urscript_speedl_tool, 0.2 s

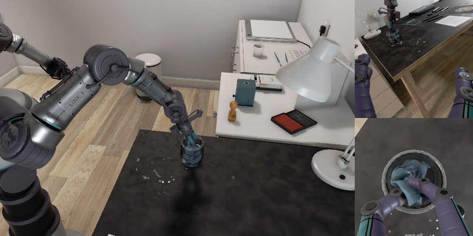R 44 585 705, 31 93 21, 55 0 -84, 0, tips 0 -6 93, 8 -2 95, -8 10 95. L -344 512 909, 71 17 -68, -69 35 -63, 83, tips 0 50 96, 8 -49 97, -8 -49 97. Camera 1425, 0 58 82, 100 0 0

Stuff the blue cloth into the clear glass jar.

speedl(in_tool([0.000, 0.000, 0.000, 0.00, 0.00, 0.00]), a=5) # right
rq_move(168) # right
set_thumb([0.000, -0.044, 0.008]) # right
set_index([0.000, 0.058, 0.002]) # right
set_middle([0.000, 0.021, 0.006]) # right
speedl(in_tool([0.000, 0.000, 0.000, 0.00, 0.00, 0.00]), a=5) # left
rq_move(0) # left
set_thumb([0.000, 0.000, 0.000]) # left
set_index([0.000, 0.000, 0.000]) # left
set_middle([0.000, 0.000, 0.000]) # left
